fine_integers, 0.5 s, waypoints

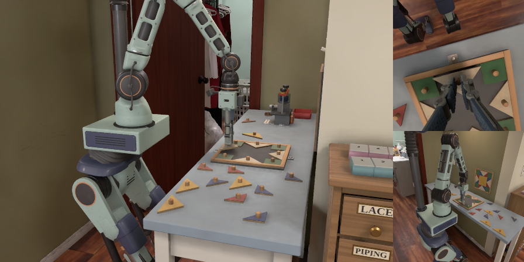R 354 119 54, 0 0 -100, 1 100 0, 11. Base. Camera 668 -1214 461, -30 92 -27, 95 31 0
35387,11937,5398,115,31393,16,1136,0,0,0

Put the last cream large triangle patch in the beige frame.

35422,11871,4535,104,31387,6,0,-32,5,1
